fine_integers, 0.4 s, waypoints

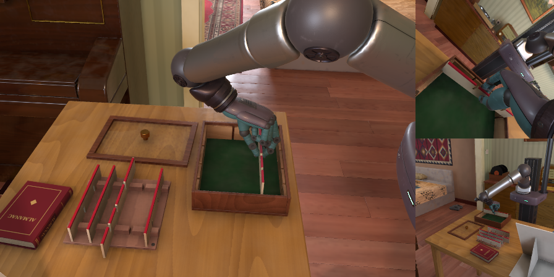R 415 -72 62, -21 13 -97, -97 -16 19, 0, tips 15 39 124, 24 54 125, 7 54 125, -10 43 56, -22 42 50. Camera 392 621 589, 16 -79 -59, -98 -21 1
41539,-7217,6249,23319,-20128,-3877,0,1524,3940,12430,2384,5353,12520,702,5358,12496,-1020,4295,5590,-2197,4189,5047

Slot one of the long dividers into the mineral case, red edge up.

41520,-7190,4893,23305,-20077,-3991,0,1718,5566,11801,2210,4629,12243,605,4709,12243,-1033,4321,5584,-2143,4148,5063
